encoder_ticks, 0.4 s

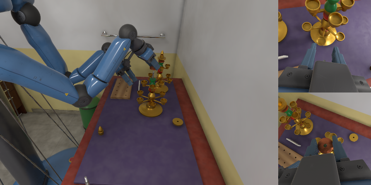R joints -20 37 104 0 -99 -1, 667 3 300, 63 24 -74, 36 -93 1, 40. L joints -8 12 120 20 -93 -22, 568 75 178, 53 -41 -74, -61 -79 0, 44. Torso joints 645. Base. Camera 430 -691 596, 19 82 -54, 98 -21 2
1816,2471,3230,2051,922,2038,40,1962,2179,3412,2272,991,1797,44,645,0,0,2048

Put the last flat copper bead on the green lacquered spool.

1816,2462,3227,2050,932,2038,1,1962,2179,3412,2272,991,1797,44,645,0,0,2048
